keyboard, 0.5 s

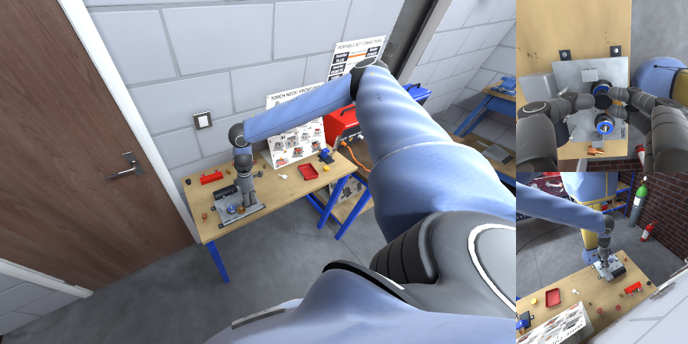R -57 743 535, 1 100 -1, 35 -1 -94, 19, tips 0 -22 158, 15 18 160, -15 20 160. Base. Camera 818, 0 72 69, 100 0 0

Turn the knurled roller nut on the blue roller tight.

> d1 e53 x14
